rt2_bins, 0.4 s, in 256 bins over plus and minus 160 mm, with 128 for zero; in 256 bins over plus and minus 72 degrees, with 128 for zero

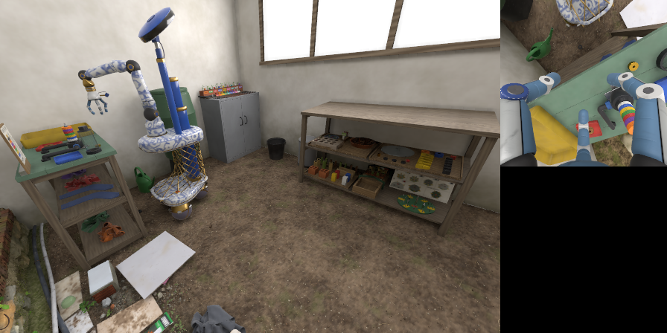R 358 -196 1014, -1 0 -100, 87 49 -1, 78, tips 0 -47 146, 40 24 146, -41 23 147. Base. Camera 567 1692 1242, -60 -66 -46, -72 69 -7

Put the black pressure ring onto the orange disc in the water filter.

0 128 128 128 128 128 128 115 128 128 128 128 128 128 128 128 128 71 138 127
